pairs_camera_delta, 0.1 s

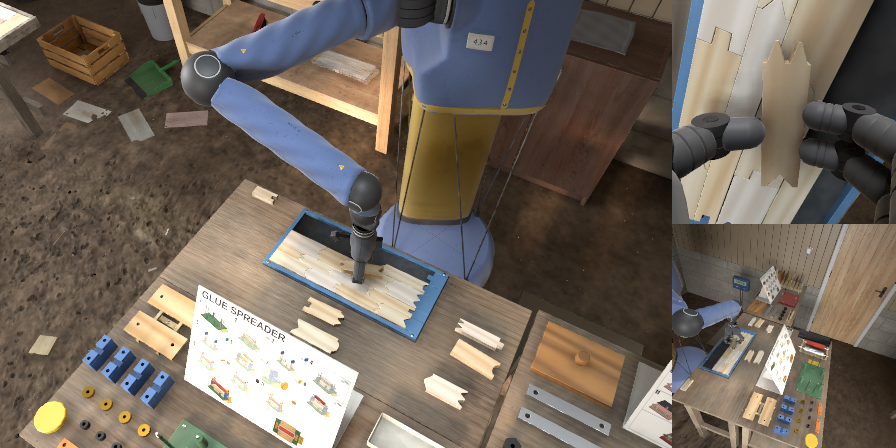R 73 122 1472, 1 59 81, 20 -79 58, 26, tips 0 -25 158, 15 23 161, -15 23 161. Base. Camera 1326, -1 -58 -81

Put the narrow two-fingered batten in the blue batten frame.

position x=+3 y=-27 z=+27 rotation rx=+0.6 ry=+7.5 rz=+10.6 grip=-15 thumb thumb_x=+0 thumb_y=+6 thumb_z=-3 index index_x=+0 index_y=-4 index_z=-3 middle middle_x=+0 middle_y=-4 middle_z=-3 | base forward=+0 left=+0 turn_left=+0.0
